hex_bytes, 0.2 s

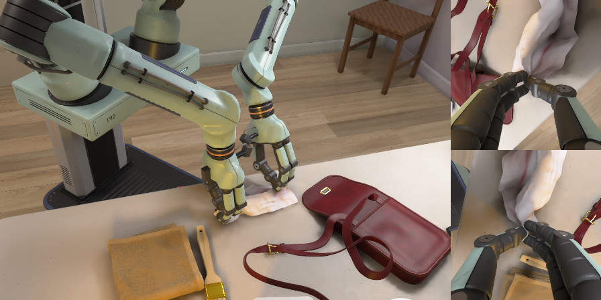R 25 761 681, 8 100 -3, 59 -7 -81, 0, tips 0 -10 177, 15 5 178, -15 5 179. L 162 753 775, 28 88 -39, -69 47 56, 0, tips 0 9 177, 15 -5 178, -15 -4 179. Camera 790, 2 64 76, 100 -4 0

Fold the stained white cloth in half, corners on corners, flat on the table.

7EE82273B77C832836FFF80080080080080080080080080083577B7747E384289DFFF800800800800800800800800800
